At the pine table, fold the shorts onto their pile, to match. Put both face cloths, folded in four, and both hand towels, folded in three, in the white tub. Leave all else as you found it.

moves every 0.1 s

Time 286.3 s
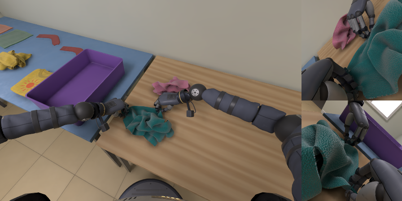C553 R515650347478597505405478519001t516543621i520559625m504557624r488554622l472556609e606591291 L466650341516597515429523433002t516458622i520442625m504440625r487446622l472444609e378580278 E500553

Ri500483494 L499504500t503477489
Li499516494m501510496r500502499l500502500
R501505500
Rt502522490r500499500 Lm500510496
R501502499l500499500 L499502501m500510496r500501500
R502496499499499500500 L500495501500501500500t503476489
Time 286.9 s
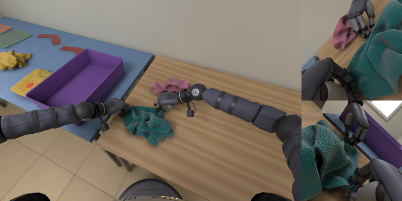C553 R515650346478597505404478519000t517543622i522560625m504557624r488553622l472555609e606591291 L466650341516597515429522433002t515458622i519442625m504441625r487447621l473446609e378580278 E500553

R502487500t502522489i498482493m500492497r500499500 L500486501500502500500m501510496
R503476500l500499500 L501476501500504500500i501517493m501510496r500501500l500501500
R504470500500500501500 L502470500501505499500
R505469499t503523489i500481493m501492497 L502469500501505499500t503476488i500518493m500511496
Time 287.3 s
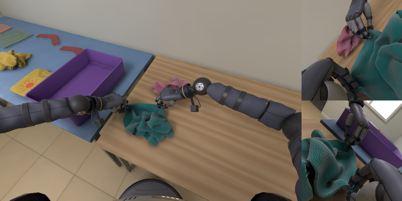C553 R517640346477597504405477519000t515543622i519559625m503556624r488552622l472554609e609588291 L467640341518597515425524438001t517458622i522442626m504441626r487448622l472447609e377573278 E500553

R505470499501500501500 L501470501502505499500r500501500l500501500
R505470499504501502500 L501470502504508500500t502475488r500501500
R506471499506501502500t503524488r500499500l500499500e514485494 L500470502506510500500i497518492r500502500
R508471498507501502500 L501470503507511500500l500501500
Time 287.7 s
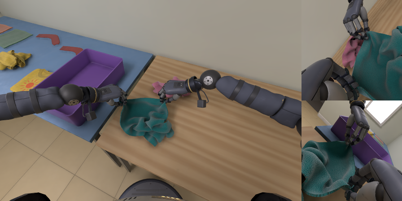C553 R519627346475596511405473518000t516543622i520559626m504556625r488551622l472553609e614582289 L467626342521596520418528449000t516457623i521442626m503443626r487449622l472447609e375564279 E500553

R508471498507502502500 L500471503507511500500i498519492m501511495
R509471498507502501500 L499471504508511500500t503476488
R509470499507502501500 L499472504508512500500i500520492r500501500l500501500
R508471498507502502500 L500472504507512500500
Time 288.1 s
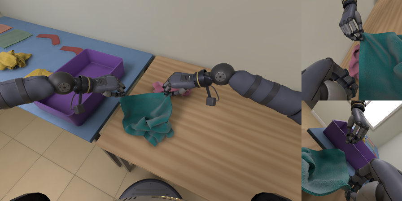C553 R523614346473594522407469518000t516543622i520559626m504556625r488551622l472553609e620576285 L467614344524593527411533467000t515450620i520444625m504450623r487450622l472448609e373558278 E500553

R507472498507501502500m500492496 L500471504507511500500
R507471499508501502500 L500471502508510500500
R505480500i500481492 L500480501505507500500r500498500l500499500
R502492500502500500500 L501492500l500498500e500495501
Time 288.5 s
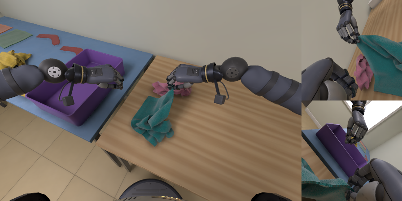C553 R525604346472591530408466517000t516543622i521559626m503556625r488551622l472553609e624573281 L467604345528591532408535481000t515450620i520444625m504450623r487450622l472449609e372557276 E500553

Le501496502
hold
L500501500500500500500t502490494i501513495m500502499
Rm501493497 Lt501498499i501508498m500499501
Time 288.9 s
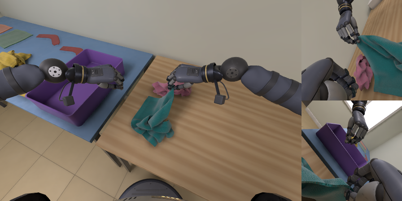C553 R525604346472591531407466516000t518543622i523559626m503555624r488551622l472553609e624573281 L467604345528591531408535481000t515450620i522444626m504450623r487449622l472447609e373556276 E500553

Lt500507502i501503500m500497502
Lt499509502i500501500
Rr500499500
Rm501493497
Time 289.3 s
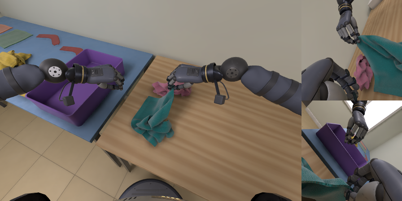C553 R525604346472591531407466516000t518543622i523559626m503554624r488551622l472553609e624573281 L467604345528591531408535481000t515459622i522446626m504447625r487449622l472447609e373557276 E500553

R502500500 Lt500501501i499501500
R508503501498500501500 L501500500498498500500t500501501i499500500m500499500r500498500l500498500
R516508501496499503500 L502500501495497500500t500506501i500495500m500495500r500493500l500495500
R523513502495499504500 L504501503494496501500t500507501i500494500m500494500r500493500l501494500
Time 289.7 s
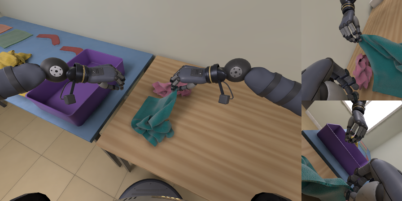C553 R530606346469591527408464517000t518543622i523559626m504554625r488550622l472553609e625573279 L468604346527592528409534477004t514462623i521444626m504444625r487445622l472444609e373556277 E500553

R528515503494499504500 L505501504493495501500t500508501i500493500m500493500r500492500l499491500
R528517502494498504500 L506502504492494501500t500506501i500494500m500494501r500493500l500492500
R527518502494498505500 L506503504492494501500t501506501i500495500m500494501r500493500l500493500
R527518502493499505500 L507503504492494500500t501505501i500495500m500494501r500494500l501494500
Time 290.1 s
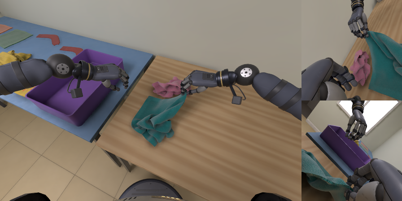C553 R542614347462591518410459518000t518543622i523559626m504554625r488550622l472553609e628577273 L470605347524595519411529466020t515470624i521436626m504436626r487436622l472434609e376554282 E500553

R527518502493499504500 L508504504492494500500t500505500i500496500m500495500r500495500l500495500
R525520501495499504500 L508504505493493501500t500505500i500495500m500495500r500495500l500494500
R525521501496499504500 L509505505493492502500
R525522500498500503500 L511506504495491503500t500506500i500494500m500495500r500495500l500494500
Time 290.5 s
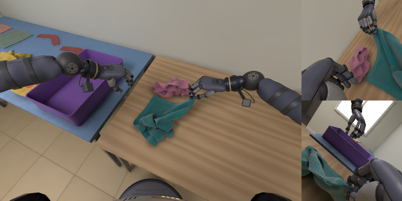C553 R553623347457589511413455520000t518543622i523559626m504554625r488550622l472553609e628580270 L474608349520597511415523453031t515476624i521431626m504430626r487430622l472428609e379552287 E500553

R526524500500501503500e502505492 L512507505497489504500r500496500l500496500e512487516
R526525500500502503500 L513508505497488504500t500506500i500494500m500494500r500494500l500494500e514489516
R525525500501502503500 L515508506497488504500l500497500e517495518
R522525499501502503500 L516509506497488504500t500506500i500494500m500494500r500494500l500494500
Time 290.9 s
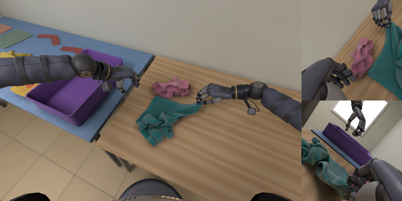C553 R563633347453587513416451522000t518543622i523559626m504554625r488550622l472553609e628583266 L480611351512599509423515438043t515482624i521424626m504424626r487424622l472422610e386548294 E500553

R519525499501502503500 L516510506497488504500i500496500l500496500
R516522498501502502500 L516510506497487504500t500507500i500493500m500493500r500493500l500495500
R512520497500502502500 L515509505497486503500t500504500i500496500m500496500r500496500
R509517497500503501500 L516509504497486503500t500508500i500492500m500492500r500492500l501494500
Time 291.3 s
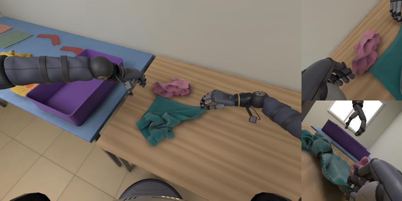C553 R570643346450585515418448524000t518543622i523559626m504555625r488550622l472553609e627588264 L486616353505600506436508424057t515489624i521417626m504417626r487417622l472415610e394550302 E500553

R506515497500503500500 L515508504497486503500t500504500i500496500m500496500r500496500l500495500
R503510498500503500500 L512506503497489502500t500507500i500494500m500493500r500493500l501496499
R502506499 L508504502498493501500l500496499
R500503499 L503502501499497501500
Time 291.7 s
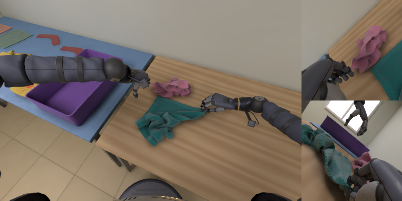C553 R571647345450585517419448527000t518543622i523559626m504555625r488550622l472553609e626590262 L491618355502600503447503415071t514496624i522411626m504410626r487409622l473411609e401553307 E500553

hold
hold
hold
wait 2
R500499500
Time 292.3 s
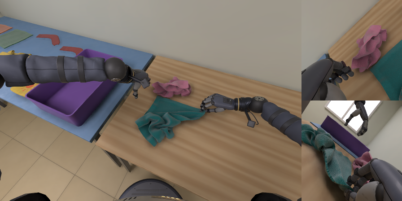C553 R571647345450585517419448527000t518543622i523559626m504555625r488550622l472553609e626590262 L491618355501600502447503415072t514496624i522410626m504409626r487409622l473409609e402553307 E500553

hold
hold
L503501500500503500500
Re500500499 L505502501500508500500e502496501
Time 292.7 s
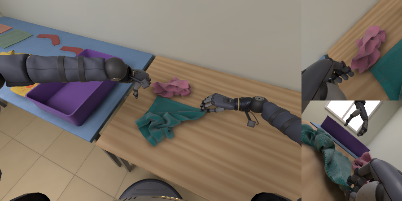C553 R571647345450585517419448527000t518543622i523559626m504555625r488550622l472553609e627590262 L491618355501600503446503416072t514496624i522410626m504409626r487409622l473409609e402553308 E500553

R500500501 L507503501500512500500e504496502
L508503502500515500500e504498502
R499499500 L510505502500517500500e505499503
R499499500e500497500 L509505503500517499500e507498504
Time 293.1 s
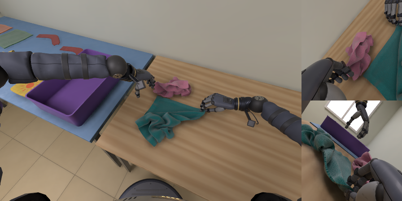C553 R571647346450585517419448527000t518543622i523559626m504555625r488550622l472553609e626590262 L495621356502600502427503432072t515496624i522410626m504409626r487409622l473409609e404552309 E500553

R499500500e501498501 L509506503500516499500
L509506503500516500500
R499499500 L509505504500516500500
L510506504500516500500
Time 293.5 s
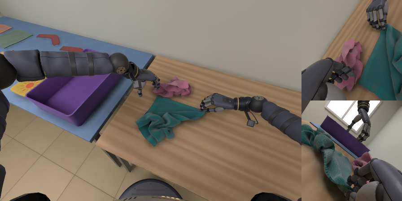C553 R570646346450585517419448527000t518543622i523559626m504555625r488550622l472553609e627589263 L499623357503600501413503451072t515496624i522410626m504409626r487409622l473409609e408552311 E500553

R499500500 L510507503501517500500
R499499500 L509507503501517500500
R498499500 L509507504500517499500
L510507504500517499500
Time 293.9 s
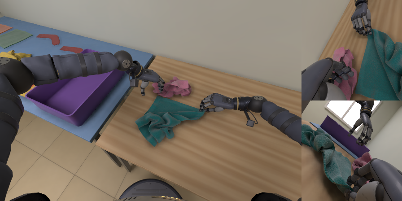C553 R570646346450585517419448527000t518543622i523559626m504555625r488550622l472553609e627589263 L504626359504600500403504475072t515496624i522410626m504409626r487409622l473409609e413559313 E500553

R499500500 L510508504500516500500
R499500500 L510507505501516500500
R498499500 L512507506501517499500
L513508507500517499500e526512505
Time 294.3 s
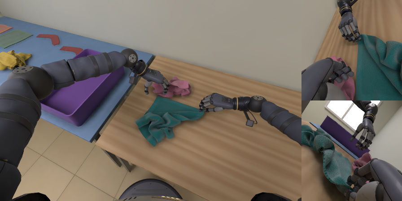C553 R569646346450585517419448527000t518543622i523559626m504555625r488550622l472553609e627589263 L509629361505600500400505499072t515496624i522410626m504409626r487409622l473409609e421567314 E500553

R498499499 L513509507500516500500
L512509507500516500500
R498500499 L511510506500517499500
R498499500 L509512505500516499500
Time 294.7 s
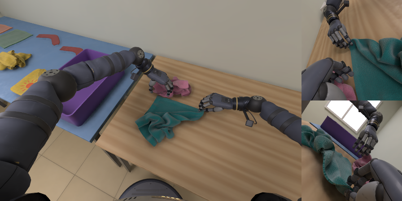C553 R568646345450585517419448527000t518543622i523559626m504555625r488550622l472553609e627589263 L513633363506600498402506521072t515496624i522410626m504409626r487409622l473409609e435572317 E500553

R497499500 L506514503501514500500
R497500499 L503516502500512500500
R497500499 L501522501500507500500
R497500500 L500527500
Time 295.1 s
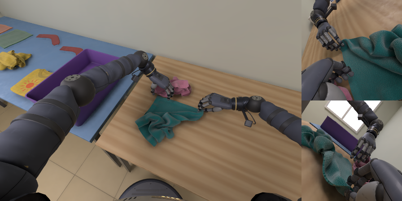C553 R567646345450585517419448527000t518543622i523559626m504555625r488550622l472553609e627589263 L515642364506600497407506537072t515496624i522410626m504409626r487409622l473409609e447576316 E500553

L499525500
R498499499 L500518500
L500509500
hold
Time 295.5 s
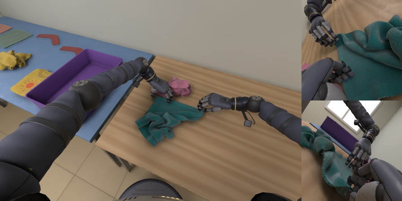C553 R567646345450585517419448527000t518543622i523559626m504555625r488550622l472553609e627589263 L515648364506600497407506537072t515496624i522410626m504409626r487409622l473409609e452580314 E500553

R500500500
L500500500
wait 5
L500501500
L500502500
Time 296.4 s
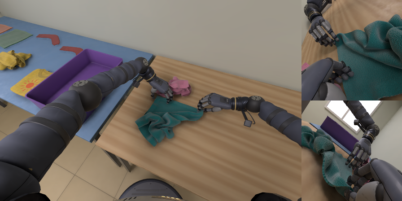C553 R567646345450585517419448527000t518543622i523559626m504555625r488550622l472553609e627589263 L515649364505600498407506537072t515496624i522410626m504409626r487409622l473409609e452580314 E500553

hold
L500501500
L500501500
L500502499
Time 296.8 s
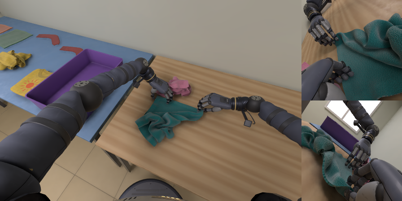C553 R567646345450585517419448527000t518543622i523559626m504555625r488550622l472553609e627589263 L515649364505600497407506537072t515496624i522410626m504409626r487409622l473409609e452580314 E500553

hold
L500501500
L500501500
L500502500t501498500r500506500l500503501
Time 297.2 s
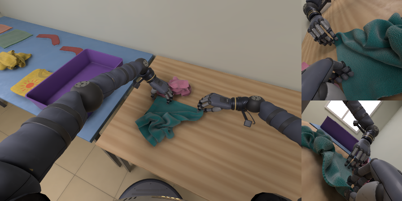C553 R567646345450585517419448527000t518543622i523559626m504555625r488550622l472553609e627589263 L515650364506600498407506537072t514497624i522410626m504409626r487409622l473409609e453581314 E500553

L500502500t501493500i499502500m500501499
L500502500500500499500t501487500i499505500m500503499
Lt501478499i499510500m500506499l500501500
L501502499t501479499i500510500m500507500r500502500l500502499
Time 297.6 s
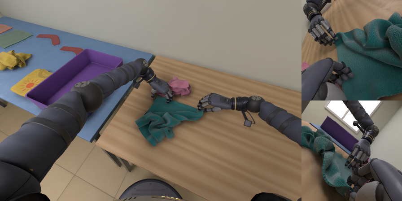C553 R567646345450585517419448527000t518543622i523559626m504555625r488550622l472553609e627589263 L515650365506600498407506537059t515487624i521416626m504412625r487415622l473414610e453581314 E500553

Lt501479497i500512499m500509500r500506500l499505499
L501502499t500489498i500509499m500509500r500510500l499507499
L500502500499500499500t500498499i500507499m500508500r500511500l499509498
L499503500
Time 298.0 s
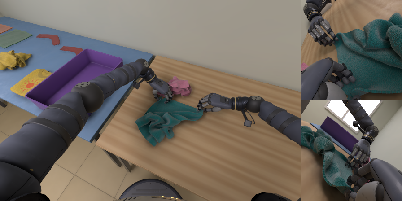C553 R567646345450585517419448527000t518543622i523559626m504555625r488550622l472553609e627589263 L516650364507600497407507537030t516469622i521427625m504423625r487424622l473423610e453581314 E500553

Lt499507501i500499500m500501500r500501500l500499500
L499502500500500500500t499511502i500496501m500499501r500496500l500495500
L499502500t499513502i500494501m500498501r500494500l500494500
L500503500500500499500i501497501m500500501r500498500l500498500
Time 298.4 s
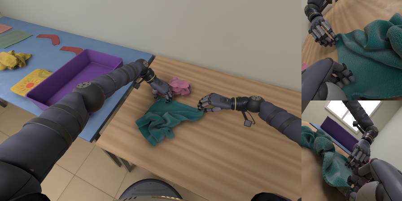C553 R567646345450585517419448527000t518543622i523559626m504555625r488550622l472553609e627589263 L516650364508600497407508537037t516476623i521424626m504423625r487423622l472421609e454581314 E500553

Lt499510501i501499500
L499504500t499505501i500503500m500503500r500503500l500503500
L498504500499500500500t499505501
L498504500499500499500t499502501r500506500l500506500
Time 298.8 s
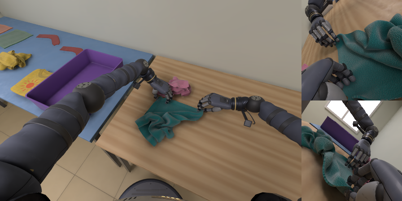C553 R567646345450585517419448527000t518543622i523559626m504555625r488550622l472553609e627589263 L516650364508600497408509537039t516478624i521425626m504425626r487425622l472422609e454581314 E500553

Lt500494500i500504499m500503499r500506500l500506500
L499504500499500499500t500486497i500508498m500505498l500505500
L500504499499500498500t501479494i500512497m500507498r500503500l500503500
Lt502477492i500512497m501508498r500502500l500503500
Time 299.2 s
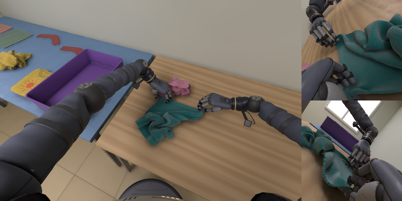C553 R567645345450585517419448527000t518543622i523559626m504555625r488550622l472553609e627589263 L516650364509599496408510537026t516470622i521431624m504428624r487430622l472428609e455582314 E500553

R500500500 Lt501486495r500503500l500503500
L499502500500500499500t500492498i500506499m500506499r500504500l500504500
L499503500499500498500t500495500m500504500l500504500
L500502500499500498500t501493498i500507499m500505500r500503500
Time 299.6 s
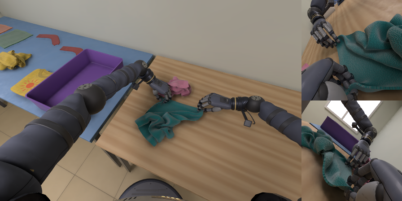C553 R567645345450585517419448527000t518543622i523559626m504555625r488550622l472553609e627589263 L517651364513599495408513537007t517457619i521437623m504434624r487435622l472433609e455583313 E500553

L500502500499500499500t500494499m500505500r500504500l500503500
L500503500499500498500t501492497i499509498m500506499l500503500
L500503499499500498500r500503500
L499503500499500498500t501488495i499511497m500507499r500503500l500503500
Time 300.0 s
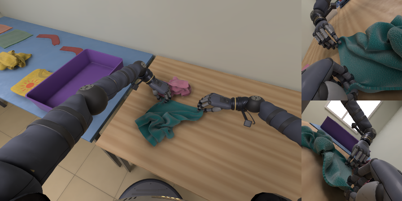C553 R567646345450585517419448527000t518543622i523559626m504555625r488550622l472553609e627589263 L517651364516599494408517537005t517457620i521438624m504436624r487438622l472436609e456583313 E500553

L499503500499500498500
L499503500499500498500t502484493i500513496m500507498
L499504500498500498500t502483492i500514495m500507497r500502500l501502500
L500504500499500498500t502483492i500515495m500508497
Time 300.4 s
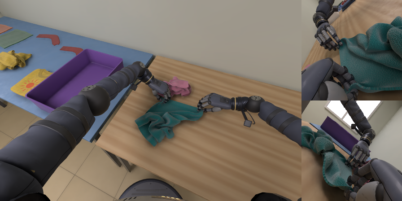C553 R567646345450585517419448527000t518543622i523559626m504555625r488550622l472553609e627589263 L517651364520598492409521537004t516456620i521438625m504438624r487440622l472439609e459583312 E500553

L500503500t502483492r501502500
Ll500501500
Lt502482492r500502499
hold
Li499516494m500508497
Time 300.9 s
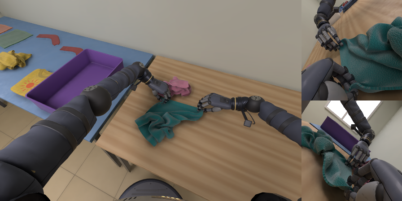C553 R567646345450585517419448527000t518543622i523559626m504555625r488550622l472553609e627589263 L517651364521597492410522537003t517456620i521438625m504438624r487442622l473441609e459583312 E500553

Lr500502500l500501500
hold
Lt502482491
hold
L499503500
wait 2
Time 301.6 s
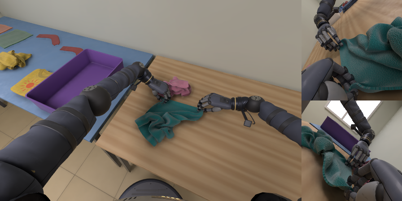C553 R567646345450585517419448527000t518543622i523559626m504555625r488550622l472553609e627589263 L517651364521597492410522537003t516456621i521438625m504438625r487442622l473442609e459583312 E500553

R499495499500501499500 L498495499500500499500
R498489498501502498500 L497485499500500498500
R496483496502503496500 L496474498500499496500
R495478494502504496500 L495466496500499495500m500508497
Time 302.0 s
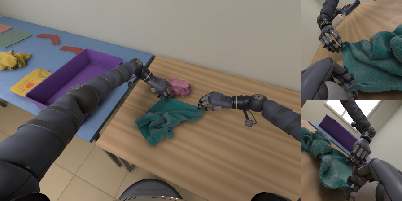C553 R566640344455587520418451529000t518543622i523559626m504555625r488550622l472553609e629586260 L516643363525597493410526536003t516456620i521438625m504439625r487443622l473442609e448583313 E500553

R495474493504502496500 L493464494503499495500
R495472493505500496500 L493464493505499495500e457491499
R493470495507499497500 L491465493506498495500e458489498
R492469496508498497500 L490466491507498496500t502481491r500501500
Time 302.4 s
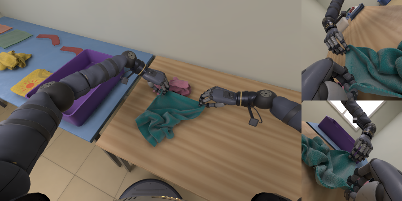C553 R563628342459587527416453525000t518543622i523559626m504555625r488550622l472553609e633578256 L513628360531595501411529536003t516456620i521438625m503439625r487443622l473442609e430580313 E500553

R491467496508497497500 L488467490508497497500m501509497
R490465497508496497500 L488466490508497497500i500517494
R489465497508496497500e505484498 L487467489508497496500l500501500
R489465498509497497500 L487467489508497496500i499518494r500501500
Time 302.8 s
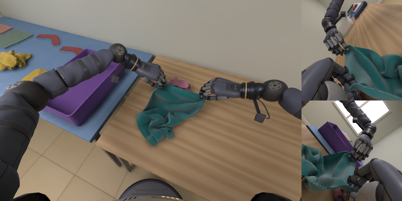C553 R559613341462585536412455515000t518543622i523559626m504555625r488550622l472553609e636571255 L508613356535592514411528536003t517456621i522438625m504439626r487444622l473442609e414576310 E500553

R489465498508497498500 L486467491508497497500e470484490
R489466498508497498500l500499500 L487467491508497497500t502480491m500510496l500501500
R489467498508496498500 L487468491508497498500i499518493r500501500
R488467499508496498500 L486468491507497498500
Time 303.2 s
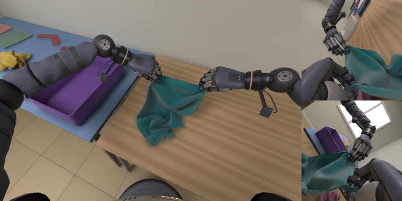C553 R554598340463582544410456505000t518543622i523559626m504555625r488550622l472552609e637567254 L502599353537589527410527535002t516456621i521438626m504439626r487445622l472443609e402569305 E500553

R488467500507496499500 L486468492507496499500t502479490i499519493m501510496r500501500l500501500
R487468500507496499500 L485468492507496499500
R486468500507496499500t501524488 L485468491507496498500e478483486
R486468500507496499500 L485468491507496498500r500501500l500501500
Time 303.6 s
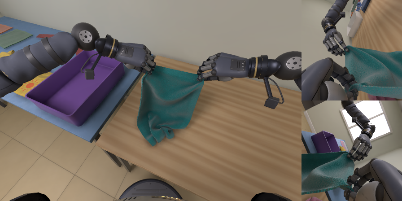C553 R548584341462577551409458495000t518543622i523559626m504554625r488550622l472552609e636566257 L496584350537584539409526532002t516456622i521438626m504440626r487446622l472444609e392563300 E500553

R486468500507496498500 L485468492507496499500m500510495
R486468501507495498500i497481492e496497515 L485468493507496499500
R486468502507495499500 L485468494507496498500
R487468503507496499500 L486467494507496498500t503478489
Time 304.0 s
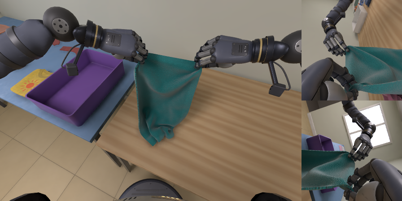C553 R542570342460573556409462485000t518543622i523559626m504554625r488550622l472552609e634565264 L489570347537578550408524529002t516456622i521438626m503440626r487447622l472445609e385557294 E500553

R488468503508496499500 L487468495507496499500
R489467503508496499500 L488467496507496499500e490486490
R489467504507497499500 L489467497506497499500
R490466505505497499500 L490467498505497499500
